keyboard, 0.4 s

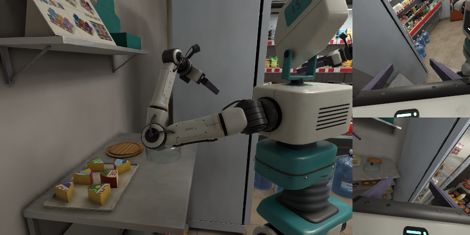R 659 31 1134, -68 36 64, 62 -19 76, 128. L 137 101 984, 59 46 67, 58 34 -74, 128. Base. Camera 525, 0 25 97, 100 1 0

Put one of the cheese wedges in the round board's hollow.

B 107 -3 -4.0
